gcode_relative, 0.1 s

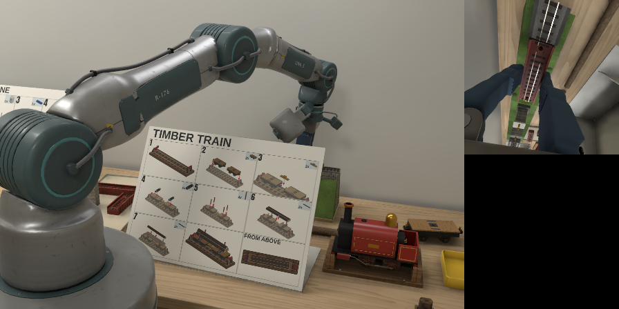R 783 -33 951, -4 11 -99, -96 -26 1, 32. Base. Camera -391 -608 1439, 78 53 -33, 56 -83 1

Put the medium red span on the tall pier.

G91 G1 X-0.1 Y0.1 Z-0.3 A0.0 B0.0 C0.0 S50.6
